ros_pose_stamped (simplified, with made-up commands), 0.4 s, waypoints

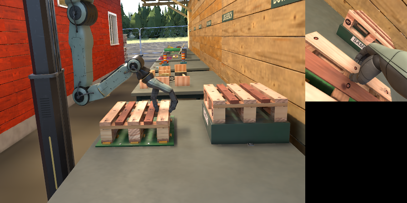R 442 -120 110, 1 0 -100, 99 -13 1, 44, tips 19 24 148, 27 88 150, 5 87 150, -17 86 146. Base. Camera 233 -1466 459, 11 97 -22, 99 -12 -5
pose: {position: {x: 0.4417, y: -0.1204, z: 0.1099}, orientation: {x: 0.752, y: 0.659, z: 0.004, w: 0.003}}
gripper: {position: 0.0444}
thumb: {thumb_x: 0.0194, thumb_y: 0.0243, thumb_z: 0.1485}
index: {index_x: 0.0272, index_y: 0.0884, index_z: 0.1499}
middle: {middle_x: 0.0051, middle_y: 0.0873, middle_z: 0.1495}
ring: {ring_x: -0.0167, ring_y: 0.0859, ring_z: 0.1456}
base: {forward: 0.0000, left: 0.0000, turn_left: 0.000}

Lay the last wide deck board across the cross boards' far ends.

pose: {position: {x: 0.4427, y: -0.1206, z: 0.1120}, orientation: {x: 0.752, y: 0.659, z: 0.004, w: 0.002}}
gripper: {position: 0.0481}
thumb: {thumb_x: 0.0195, thumb_y: 0.0227, thumb_z: 0.1484}
index: {index_x: 0.0272, index_y: 0.0907, index_z: 0.1499}
middle: {middle_x: 0.0051, middle_y: 0.0895, middle_z: 0.1496}
ring: {ring_x: -0.0167, ring_y: 0.0878, ring_z: 0.1457}
